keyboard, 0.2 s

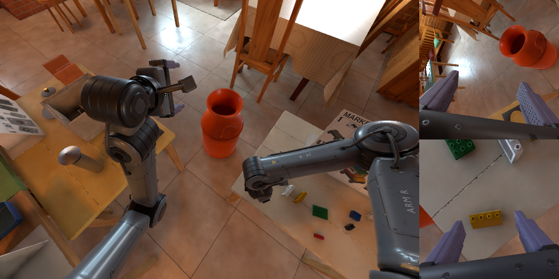R 223 729 113, 29 95 12, 37 0 -93, 80. L -91 317 314, 23 61 76, 5 77 -64, 94. Base. Camera 798, 0 90 44, 100 0 0

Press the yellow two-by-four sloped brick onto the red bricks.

R> a6 f11 w3 i1 l1
